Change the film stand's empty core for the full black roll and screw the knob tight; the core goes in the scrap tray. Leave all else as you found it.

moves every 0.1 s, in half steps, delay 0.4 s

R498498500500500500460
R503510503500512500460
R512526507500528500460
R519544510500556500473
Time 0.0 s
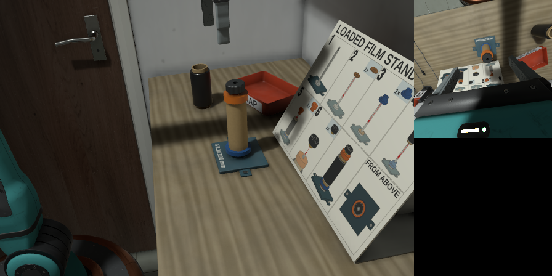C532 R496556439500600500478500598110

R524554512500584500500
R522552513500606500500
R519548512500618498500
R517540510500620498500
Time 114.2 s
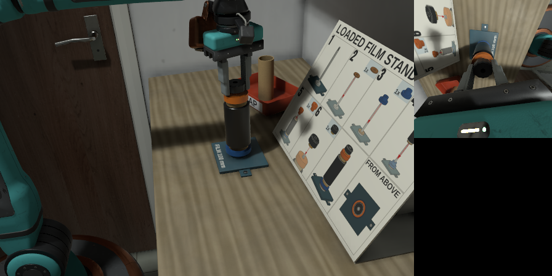C532 R504589443500600500407500463038

R499498502500636498500
R499498502500636498500
R500498500500636498500
R500498500500634498500
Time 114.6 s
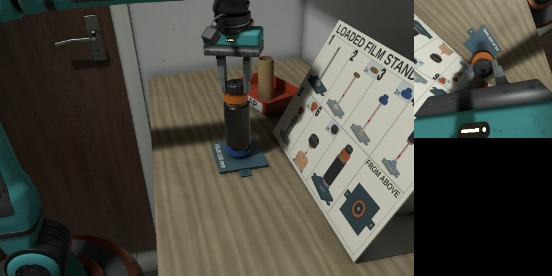C532 R504589443500600500408500538038

R500498500500634498500
R500498502500634500500
R500498502500634500500
R500498500500634500500
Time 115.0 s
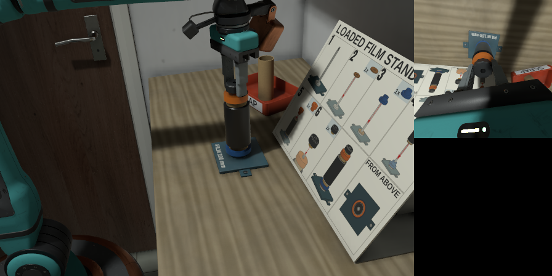C532 R504589443500600500461500592038

R500498500500634500500
R500498500500634500500
R500498500500636500500
R498498500500636500500
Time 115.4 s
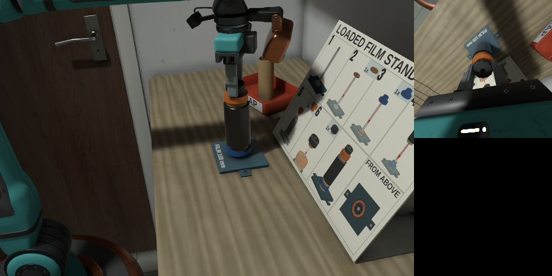C532 R504589443500600500536500593038

R498498500500634500500
R498498500500622500500
R498498500500608500500
R498496500500590500500
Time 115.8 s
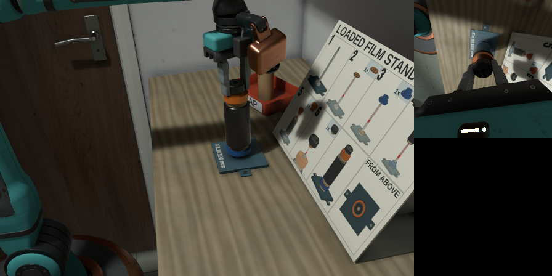C532 R504589444500600500591500541038

R498496500500576500500
R498496500500558500500
R498496500500546500500
hold
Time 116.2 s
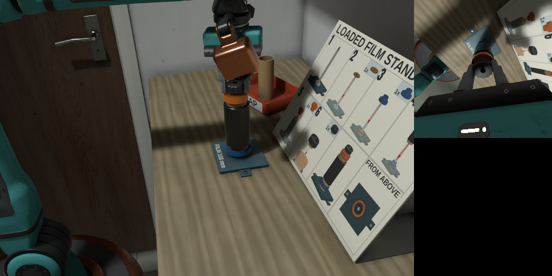C532 R504589443500600500597500474038

R498496500500518500500
hold
hold
hold
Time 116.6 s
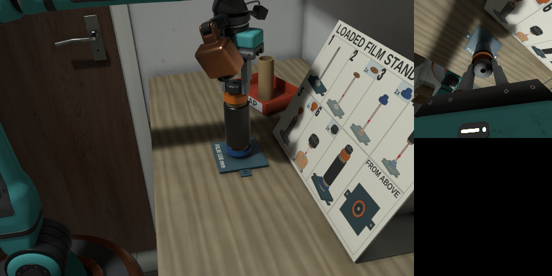C532 R504589443500600500584500446038

R498496500500504500528
hold
hold
hold
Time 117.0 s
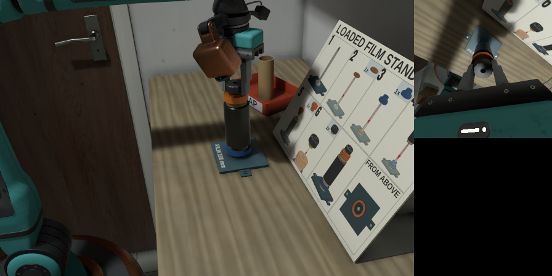C532 R504589443500600500582500443038

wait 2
R498498500
hold
R498496500
R498476499
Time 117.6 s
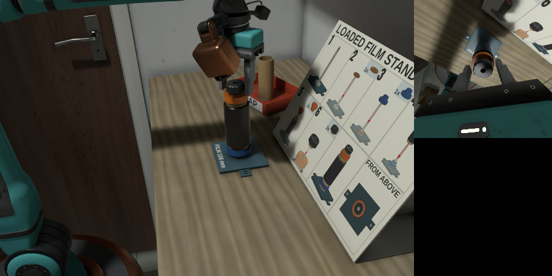C532 R505589444500600500582500442065

R498454499500496500500
R498434499500468500500
R498426500500434500500
R492432500498404499500
R481442499495388497500
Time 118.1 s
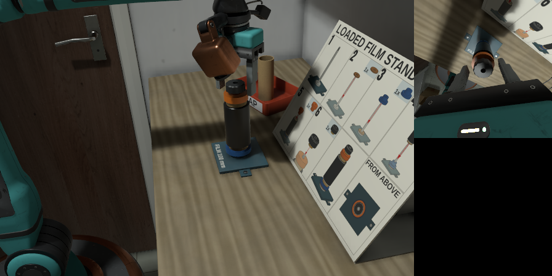C532 R505588444500600500581500442066

R466454494490380492500
R450462492484378486500
R439472489482378480500
R431480489480380478500
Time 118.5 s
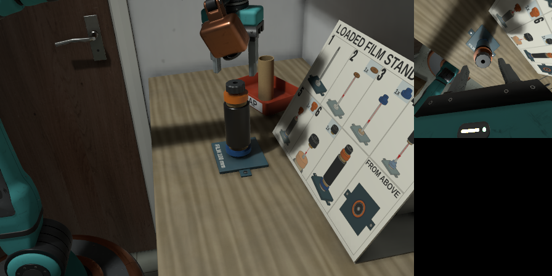C532 R504578444500600500594500467066

R429484489480380478500
R428486492480380478500
R428488494480378478500
R429488496480380478500
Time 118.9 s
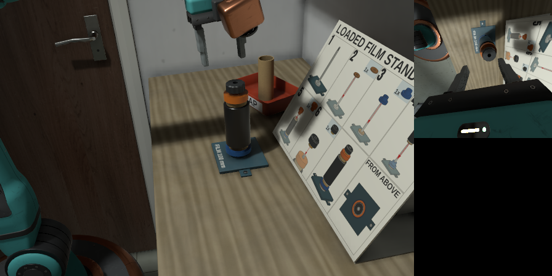C532 R498571443508600495593494535066

R433488496480390480500
R443488496483406482500
R462492497491438488500
hold
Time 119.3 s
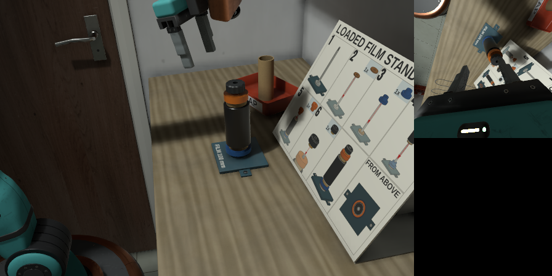C532 R486569441524597495548492587066

hold
R498498500
R498498500500500500500
hold
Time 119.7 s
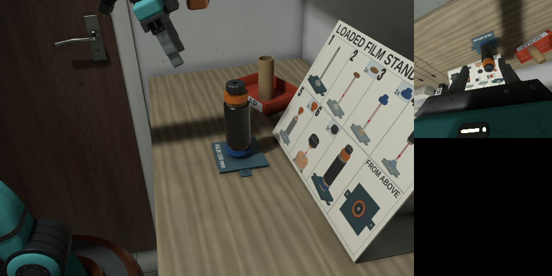C532 R477567440535594503493500600066

hold
R498498499
hold
hold
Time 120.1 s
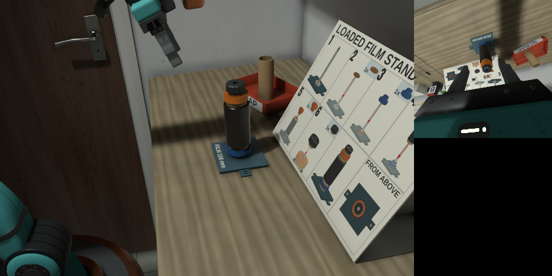C532 R476567440536593504489500599066

hold
hold
hold
hold
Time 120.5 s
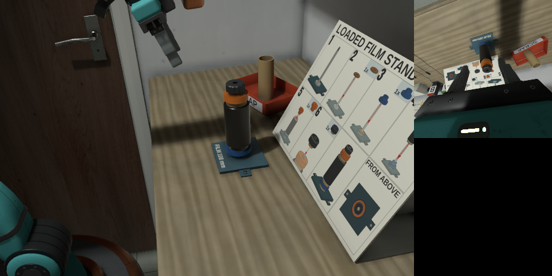C532 R476567440536593504489500599066

hold
hold
hold
hold
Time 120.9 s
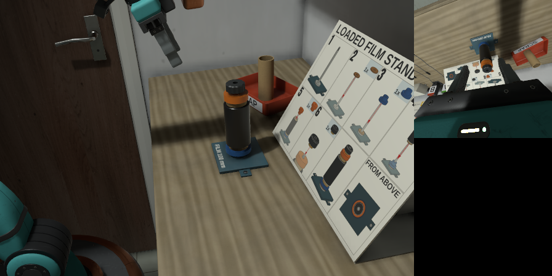C532 R476567440536593504489500599066

done
